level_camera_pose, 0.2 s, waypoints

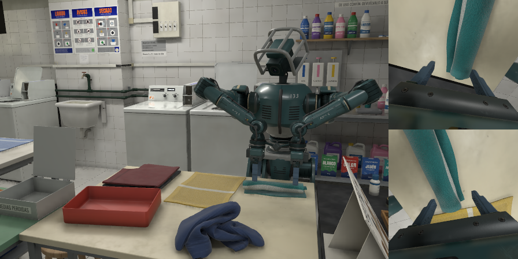R 254 505 1360, -4 99 -11, -32 -11 -94, 85. L 407 508 1318, -3 99 -11, 29 11 95, 85. Base. Camera 1397, 0 22 98, 100 2 0
R564626590496599489468489406085 L602627579497599489529511595085 B500500500

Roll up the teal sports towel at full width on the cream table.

R565627594492598480468479408065 L603627584493598479529522593065
